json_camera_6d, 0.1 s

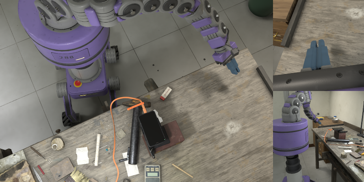R 421 -88 1421, 54 70 47, -71 68 -20, 4. Base. Camera 1448, 2 -28 -96
{"arm": {"position": [0.421, -0.088, 1.421], "rotation": [0.461, 0.227, -0.858, -0.707, 0.678, -0.201], "gripper": 0.004}, "base": [0.000, 0.000, 0.000]}

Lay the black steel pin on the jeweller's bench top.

{"arm": {"position": [0.427, -0.076, 1.432], "rotation": [0.461, 0.227, -0.858, -0.708, 0.677, -0.201], "gripper": 0.000}, "base": [0.000, 0.000, 0.000]}
